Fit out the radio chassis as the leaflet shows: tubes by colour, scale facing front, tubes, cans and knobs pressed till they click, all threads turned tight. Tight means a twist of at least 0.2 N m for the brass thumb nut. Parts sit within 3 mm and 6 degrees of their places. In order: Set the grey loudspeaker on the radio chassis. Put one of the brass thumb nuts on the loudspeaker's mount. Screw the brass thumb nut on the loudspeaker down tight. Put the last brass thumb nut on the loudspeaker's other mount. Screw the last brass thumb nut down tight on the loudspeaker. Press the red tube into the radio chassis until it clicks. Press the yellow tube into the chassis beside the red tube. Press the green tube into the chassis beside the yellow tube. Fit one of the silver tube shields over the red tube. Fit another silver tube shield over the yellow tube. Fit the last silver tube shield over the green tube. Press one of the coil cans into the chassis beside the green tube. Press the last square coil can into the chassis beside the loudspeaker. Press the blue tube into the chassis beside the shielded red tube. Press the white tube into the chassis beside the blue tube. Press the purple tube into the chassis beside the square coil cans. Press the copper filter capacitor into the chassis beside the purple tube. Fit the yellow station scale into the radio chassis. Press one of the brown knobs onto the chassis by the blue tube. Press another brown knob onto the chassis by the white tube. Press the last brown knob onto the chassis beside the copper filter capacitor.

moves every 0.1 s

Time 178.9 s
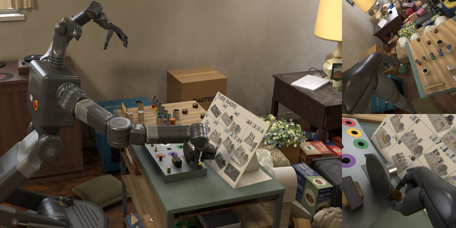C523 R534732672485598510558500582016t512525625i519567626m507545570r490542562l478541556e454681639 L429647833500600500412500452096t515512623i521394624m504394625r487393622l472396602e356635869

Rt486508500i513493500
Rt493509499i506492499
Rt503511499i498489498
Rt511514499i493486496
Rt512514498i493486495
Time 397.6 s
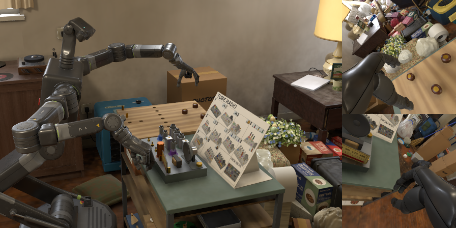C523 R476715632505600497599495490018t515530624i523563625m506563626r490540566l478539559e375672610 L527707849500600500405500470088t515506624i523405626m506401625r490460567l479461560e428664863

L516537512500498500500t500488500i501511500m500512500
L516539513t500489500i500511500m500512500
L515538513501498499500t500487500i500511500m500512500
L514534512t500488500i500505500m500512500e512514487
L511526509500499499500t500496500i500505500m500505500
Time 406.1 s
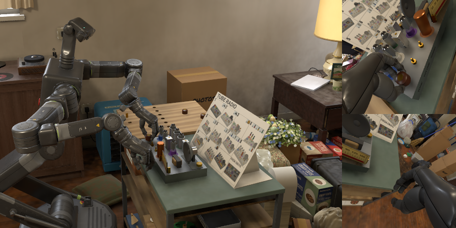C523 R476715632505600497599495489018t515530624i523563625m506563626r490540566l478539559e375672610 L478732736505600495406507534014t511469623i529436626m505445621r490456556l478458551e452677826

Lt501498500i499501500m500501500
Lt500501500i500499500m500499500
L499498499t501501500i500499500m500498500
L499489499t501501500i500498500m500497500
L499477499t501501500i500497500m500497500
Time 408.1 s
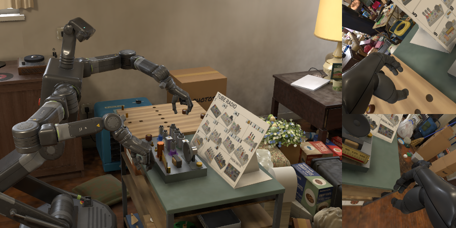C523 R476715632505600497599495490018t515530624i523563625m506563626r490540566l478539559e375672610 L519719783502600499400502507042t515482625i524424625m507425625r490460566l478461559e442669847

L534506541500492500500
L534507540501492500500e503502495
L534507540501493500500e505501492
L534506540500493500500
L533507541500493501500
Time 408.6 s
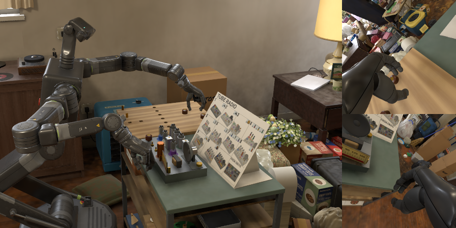C523 R476715632505600497599495490018t515530624i523563625m506563626r490540566l478539559e375672610 L538723804501600499400501493042t515482625i524424625m507425625r490460566l478461559e444671844

L532510538501493500500
L528513533501494500500
L518516522500496500500
L507517509500498499500
L501511502
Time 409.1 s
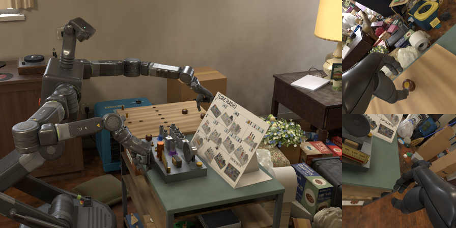C523 R476715632505600497599495489018t515530624i523563625m506563626r490540566l478539559e375672610 L550731818499600500401499484042t515482625i524424625m507425625r490460566l478461559e449677834

L499503501
hold
hold
L496505499
L493512497t500496499i500503500m500502500
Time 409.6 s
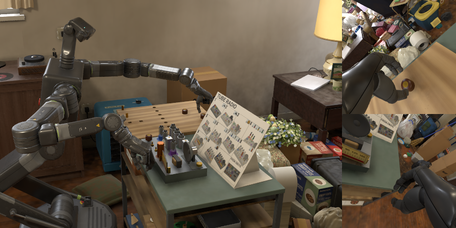C523 R476715632505600497599495490018t515530624i523563625m506563626r490540566l478539559e375672610 L549733818500600500401500484042t515482625i524424625m507425625r490460566l478461559e449678835

L494517498t500494499i500505500m500504500
L497516500i500505500m500504500
L499510500t500496500i500505500m500504500
L500502500i500505500m500504500
Lt500497500i500505500m500504500
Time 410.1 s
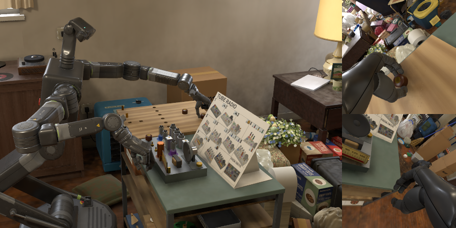C523 R476715632505600497599495490018t515530624i523563625m506563626r490540566l478539559e375672610 L548739818500600500401500484029t515475624i524432625m506431625r490460566l478461559e448681835

Lt500497500i500505500m500505500
Lt500501500i500505500m500499500
Lt500494499i499503499m500503499
Lt502478494i498509497m499510496r500500498l501499498
Lt503471490i498512496m499513495r500500497
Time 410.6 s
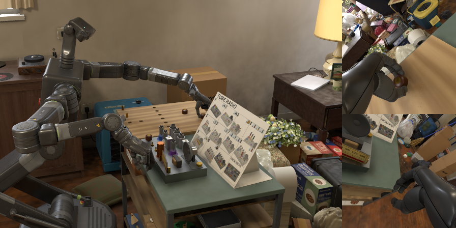C523 R476715632505600497599495489018t515530624i523563625m506563626r490540566l478539559e375672610 L548739818500600500401500484026t515475624i524436625m506433625r490460566l478461559e448681835

L498497501t503474491r500500497l501499497
L498489500t502476491i498512496m500515494r500500497e500491503
L496479498i498512496r500500497l500500498
L487473488500502500500t501476492r500500497l500500498
L477473478500504500500r500500497l500500498
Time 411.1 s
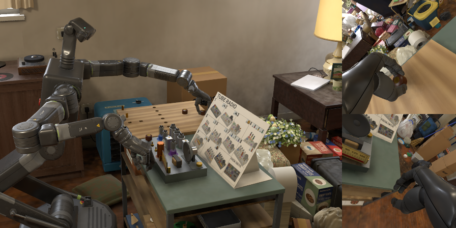C523 R476715632505600497599495490018t515530624i523563625m506563626r490540566l478539559e375673610 L546732815500600500401500485021t516471624i523438625m506433625r490460561l479460555e447676839

L469478469500505500500t501474491i498513496m500516494r500499497l500499498
L465485464500505500500t501470488i498514495m499517493r500499497l500499498
L465489462500505501500t502467485i498516494m499519492l500499498e493491510
L466489461500505501500t502465484m499520491r500499498l500499498e496490505
L465488460499506501500e499492502
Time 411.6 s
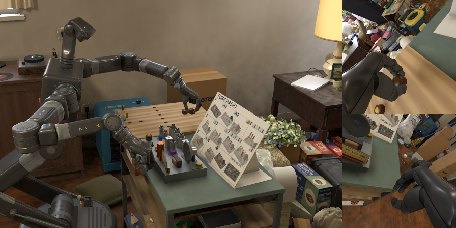C523 R476715632505600497599495489018t515530624i523563625m506563626r490540566l478539559e375672610 L529724796501600501400501494019t515470623i524439625m505433625r490459557l478459552e443671846

L466488460499506501500r500499499e501494499
L468488459500506500500e504493494
L468488457500506500500e506493490
L468488457500505501500e508493487
L470488457499505501500e509493484
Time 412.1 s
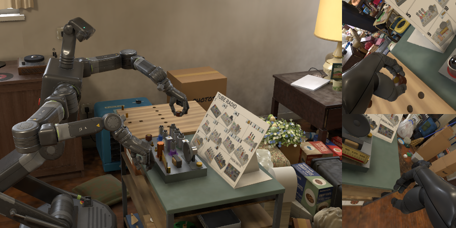C523 R476715632505600497599495489018t515530624i523563625m506563626r490540566l478539559e375672610 L511718773500600500400500505018t515470623i524440624m505433625r490458556l478458551e445667843

L471488458500506500500e510493481
L471487457500506500500t502470487i497512495r499499499e511492478
L471488456500506501500t501473489i497510496m501518492e512492474
L473488456500506501500t501475491m501517493e512492471
L474488455500505500500t501476491i498510496m500516493e512492467
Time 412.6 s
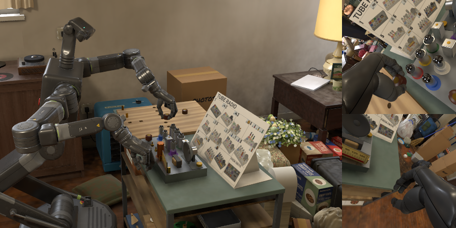C523 R476715632505600497599495489018t515530624i523563625m506563626r490540566l478539559e375672610 L496712750500600501401500515020t514470624i524439624m506433625r490457555l478458551e451663831

L475488455499505500500t502476492i498509497e511493465
L475488454499506500500t502476491e509492463
L476490456500506500500e508494461
L479500460500505500500e506498465
L483514467500504500500
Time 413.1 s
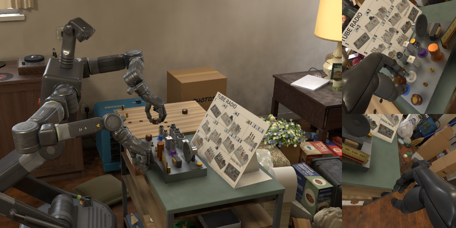C523 R476715632505600497599495489018t515530624i523563625m506563626r490540566l478539559e375672610 L484708725500600500403500525020t514471624i524439624m505433625r490457555l478458551e455660812

L491530481
L496541494
L499536501499500500500
L499525502
L499512501
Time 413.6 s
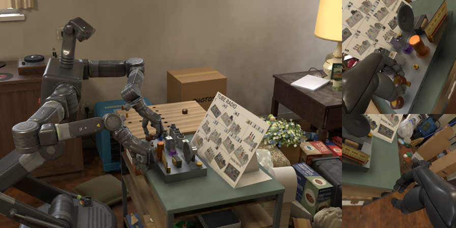C523 R476715632505600497599495490018t515530624i523563625m506563626r490540566l478539559e375672610 L482725720500600500404500527020t514471624i524439624m505433625r490457555l478458551e456670807

hold
hold
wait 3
L500499502
hold
hold
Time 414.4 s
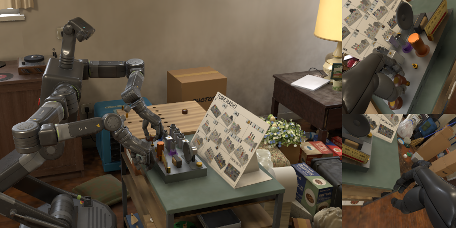C523 R476715632505600497599495489018t515530624i523563625m506563626r490540566l478539559e375672610 L482726720500600500404500527020t514471624i524439624m505433625r490457555l478458551e456671807

hold
L498499500500500499500
L497499498500500497500
L497501497500500497500e500507495
L498503499e500512496
L499504500e500511498
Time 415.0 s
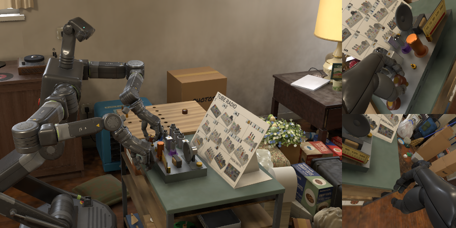C523 R476715632505600497599495489018t515530624i523563625m506563626r490540566l478539559e375672610 L481727719503600500404503527020t514471624i524439624m505433625r490457555l478458551e456673806

L499505501
L499504501
L499505501t503474491i498510497m500517493
L500505501t502476491i498509497
L499505501m500516493
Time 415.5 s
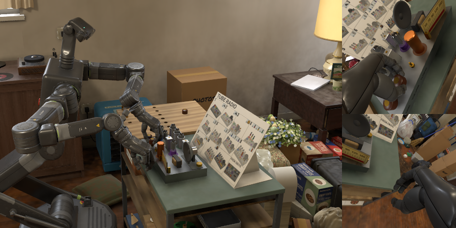C523 R476715632505600497599495490018t515530624i523563625m506563626r490540566l478539559e375672610 L481730720503600500404503527020t514471624i524439625m505433625r490457555l478458551e456676806

L499505501
L499505501
L500506501t502474491m500517493
L500508501t503470488i498511496m500519492e499510498
L499510501t504467486i498513495m500520491e499515498
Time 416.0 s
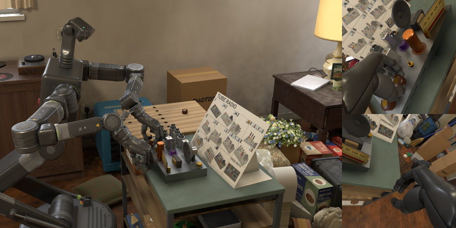C523 R476715632505600497599494489018t515530624i523563625m506563626r490540566l478539559e375672610 L481732719504600500404504527019t514471624i523440624m505434625r490457555l478458551e456678806

L500512502t504465485i498514495e498517499
L500512502t505465484i498515494m500518492e498514499
R501500501 L501500501500500500500m500518493e500498499
L500500501
L500501501
